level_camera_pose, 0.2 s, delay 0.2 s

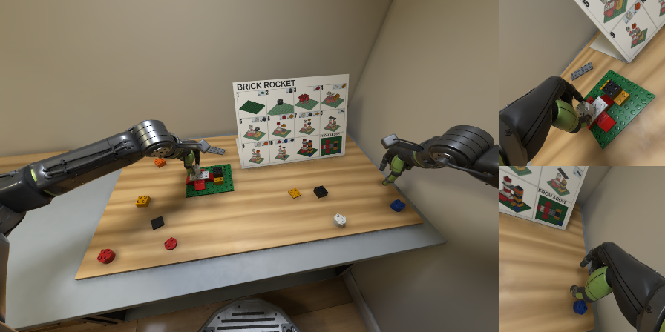R 410 422 372, -1 100 0, 31 0 95, 27, tips 15 17 125, 15 76 125, 7 43 74, -10 40 66, -21 40 59. L -181 442 420, -1 100 -1, -12 -1 -99, 14, tips 15 -27 124, 16 -69 125, 7 -45 63, -10 -41 56, -22 -42 51. Base. Head -2 46. Camera 525, 0 72 69, 100 0 0
R602605343499600500531500595027t500500500i500500500m500500500r500500500l500500500 L455611355499600499488499401014t500500500i500500500m500500500r500500500l500500500 B500500500 E500500

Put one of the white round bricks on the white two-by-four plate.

R602605343499600500531500595028 L457612355499600499489499401000t501488497i501512497r500498499l501501500
